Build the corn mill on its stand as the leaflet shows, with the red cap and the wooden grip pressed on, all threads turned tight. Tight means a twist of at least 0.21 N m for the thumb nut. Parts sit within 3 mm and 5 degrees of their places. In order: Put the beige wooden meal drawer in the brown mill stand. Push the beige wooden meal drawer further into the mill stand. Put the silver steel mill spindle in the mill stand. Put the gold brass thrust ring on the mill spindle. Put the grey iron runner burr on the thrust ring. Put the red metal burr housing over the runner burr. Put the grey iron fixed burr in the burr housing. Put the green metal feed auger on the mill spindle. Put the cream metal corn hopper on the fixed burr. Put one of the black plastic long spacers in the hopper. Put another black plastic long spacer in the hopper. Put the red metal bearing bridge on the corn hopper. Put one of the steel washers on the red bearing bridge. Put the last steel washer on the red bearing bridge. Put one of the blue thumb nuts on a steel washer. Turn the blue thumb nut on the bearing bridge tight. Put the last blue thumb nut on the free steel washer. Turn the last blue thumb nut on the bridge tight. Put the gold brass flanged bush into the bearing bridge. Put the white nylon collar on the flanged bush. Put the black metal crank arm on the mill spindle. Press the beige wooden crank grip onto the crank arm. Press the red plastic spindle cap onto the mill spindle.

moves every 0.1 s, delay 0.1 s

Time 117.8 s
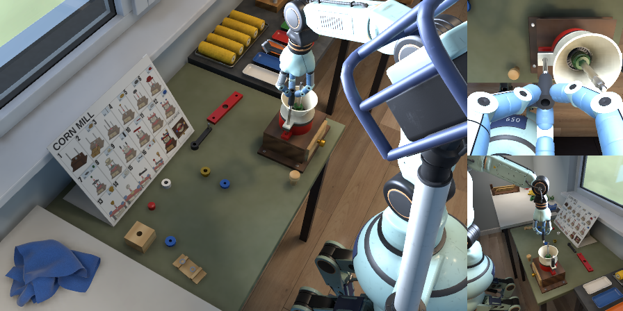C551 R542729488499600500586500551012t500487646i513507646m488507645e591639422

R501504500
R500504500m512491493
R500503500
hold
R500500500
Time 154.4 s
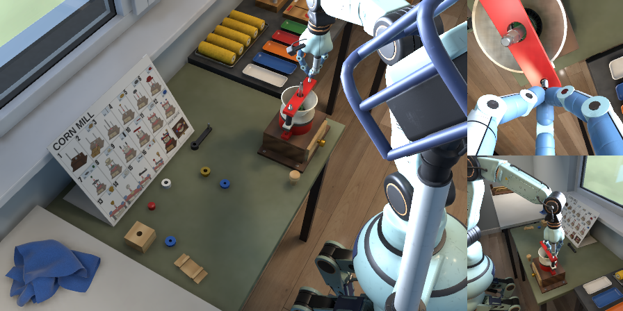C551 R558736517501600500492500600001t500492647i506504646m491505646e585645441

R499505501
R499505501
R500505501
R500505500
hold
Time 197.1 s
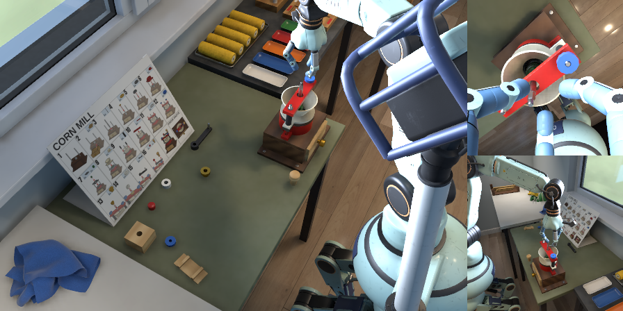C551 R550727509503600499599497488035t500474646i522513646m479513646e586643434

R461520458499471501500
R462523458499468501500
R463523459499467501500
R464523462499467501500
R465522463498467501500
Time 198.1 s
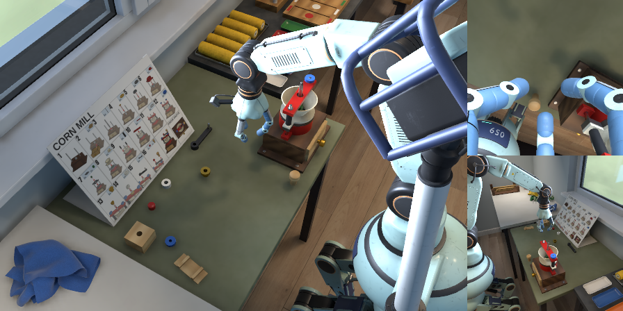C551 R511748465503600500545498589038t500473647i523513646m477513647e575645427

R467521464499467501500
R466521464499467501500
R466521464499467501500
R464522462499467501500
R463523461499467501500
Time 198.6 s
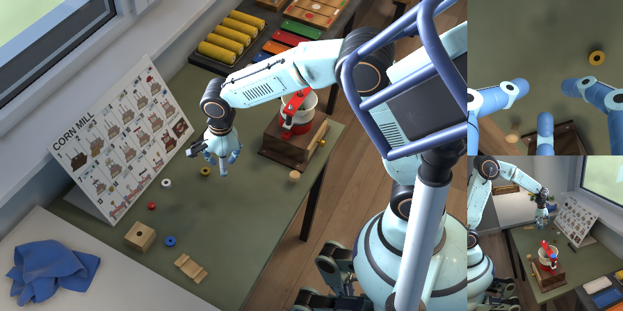C551 R493760445502600501483499599038t500473647i523514646m477513647e562651426

R462523460499468501500
R462524459499469501500
R462524459499472501500
R463523461499475501500
R467522465499479501500
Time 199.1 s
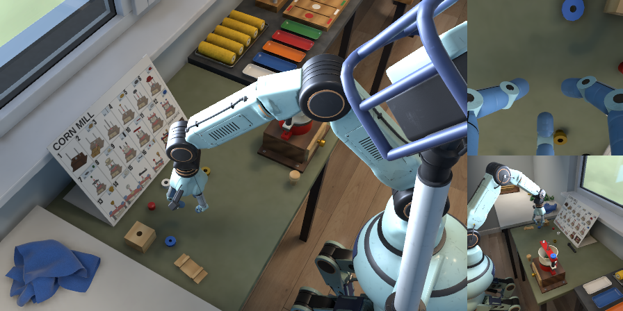C551 R472772423502600501430501572038t500473647i523514646m477513647e544663419

R472521470500483501500
R481520480500489501500
R490517490499493501500
R496510496
R499503499
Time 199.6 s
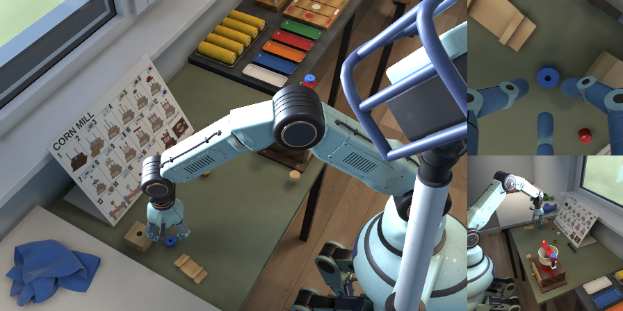C551 R460783409501600501413501549038t500473647i523514646m477513647e533676413

hold
hold
R499507501
R499515501
R499518501
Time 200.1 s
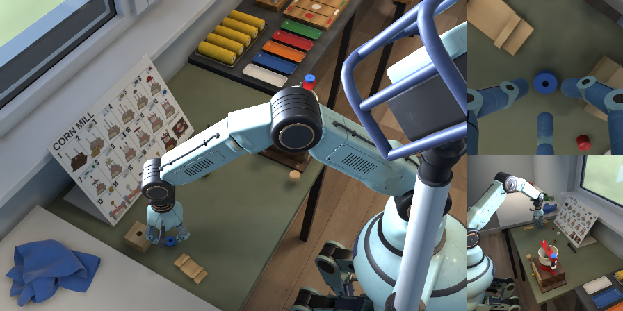C551 R459786409501600500413501549038t500473647i523514646m477513647e532677413

R500517500
R500514500500501501500
R500510500
R500505500
hold
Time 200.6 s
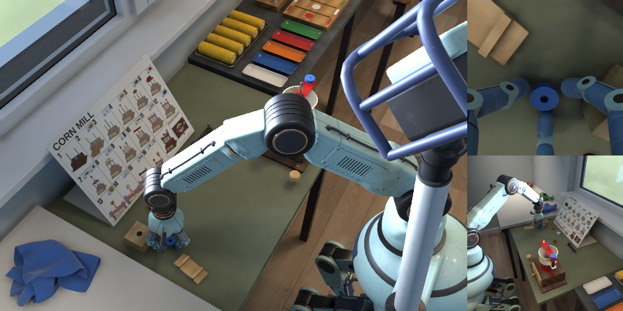C551 R459793409500600500413500549038t500473647i523514646m477513647e529681413

hold
Rt500512500i490494500m510494500
Rt500503499i496498499m505497498
Rt500504500i497498500m504498500
Rt500502499i498499499m503498499
Rt500509498i491495497m509495497
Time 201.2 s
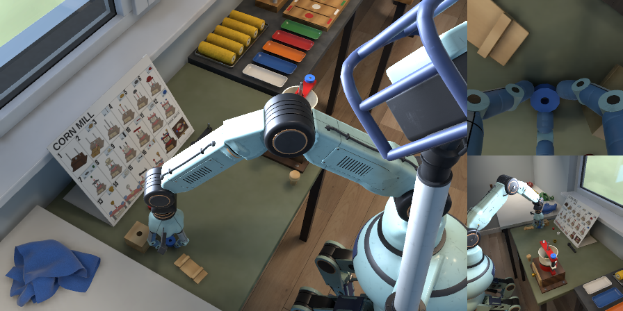C551 R459794409500600500413500549028t500478646i519511646m482511646e529681413

Rt500513495i485491493m515491493
Rt500514494i483490491m517490491
hold
hold
hold
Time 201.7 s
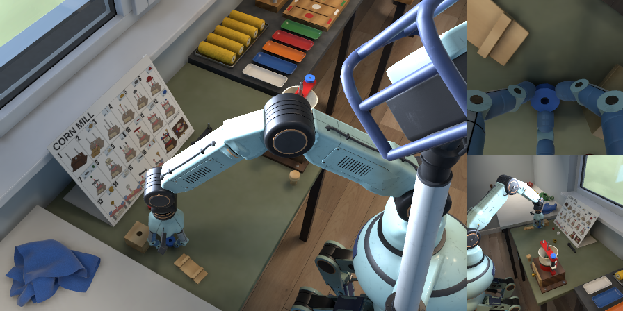C551 R459794409500600500413500549023t500481646i517510646m484510646e529681413

R501486501500498500500
R505471505500495500500
R518465517501489500500
R530465529501483500500
R538469536500478499500
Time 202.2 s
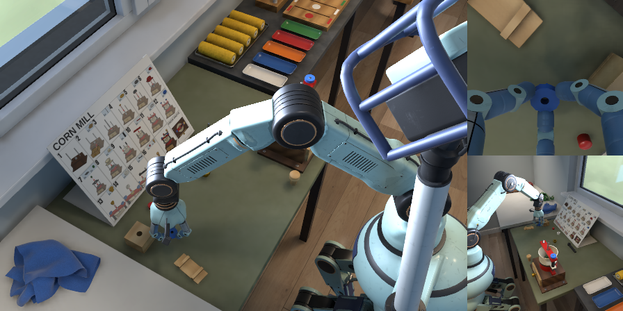C551 R463784412500600501409499541023t500481646i517510646m484510646e535673415

R541473539500474499500
R543473540501470499500
R543474540501469499500
R542475540500468499500
R542474540501466499500
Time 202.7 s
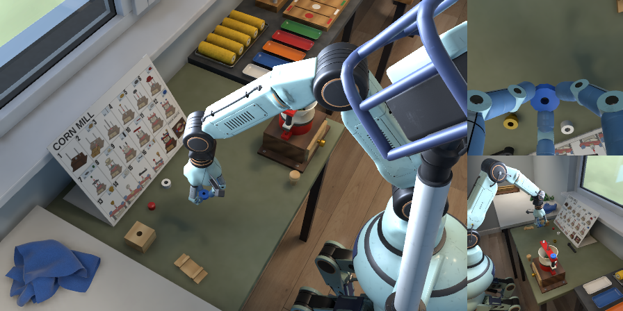C551 R485768433499600501400499492023t500481646i517510646m484510646e555655423

R543474541501465498500
R542474540501465498500
R542474540501465499500i485490492m515489491
R543474541501465499500
R544474541501466498500
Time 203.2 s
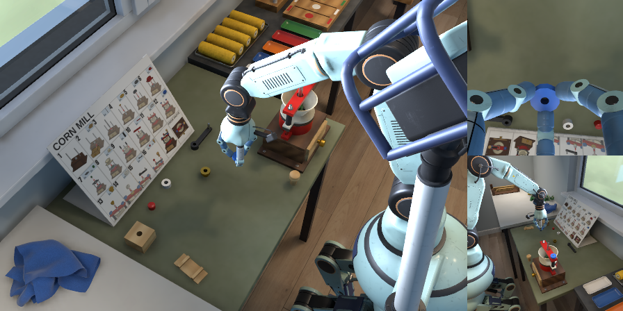C551 R505755453499600500421500438023t500481646i517510646m484510646e575645426

R543474541501468498500
R542474540501471499500
R541475539501474499500
R540477538501477499500
R535481534501482498500
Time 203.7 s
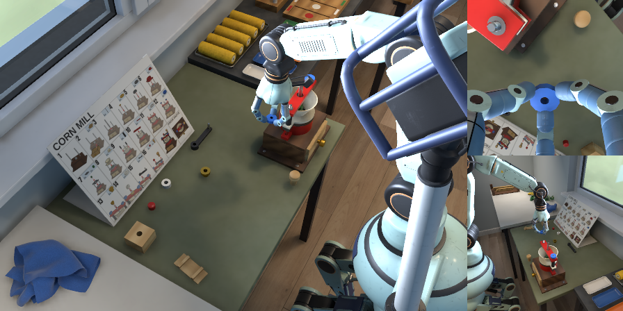C551 R530740477499600500474500403023t500480646i517510646m484510646e587640423

R525492525501488498500
R516502516501493499500
R508504508
R502502503500499499500
R500500500
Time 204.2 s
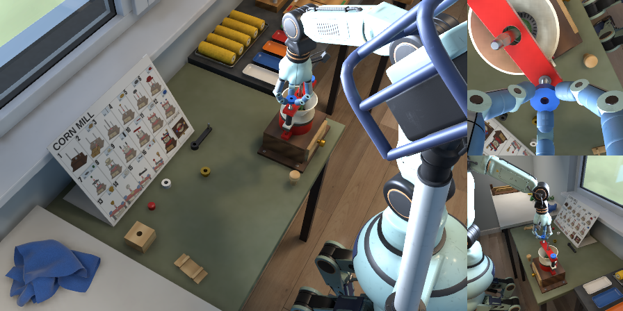C551 R542736488500600501494501400023t500480646i517510646m484510646e589640424

hold
hold
hold
R500501500501500500500
R500503500
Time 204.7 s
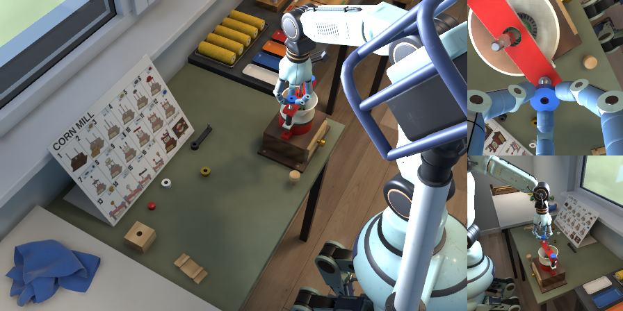C551 R542736489501600501494501400023t500480646i517510646m484510646e589640424

R500505500m514489492
R500505500500500499500
R500505499
R500505499
R500505500
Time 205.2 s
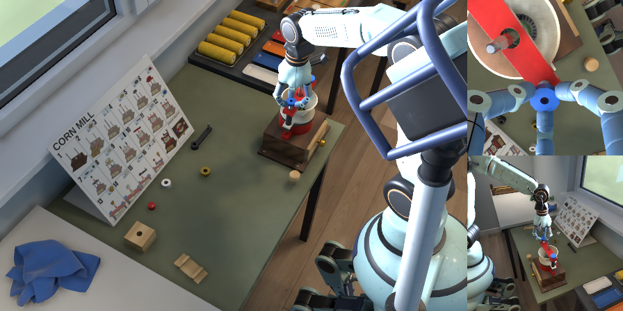C551 R542738489502600502494502400023t500480646i517510646m484509646e588640424

R500505500
R500505500
R500505500i486490493
R500504500
hold
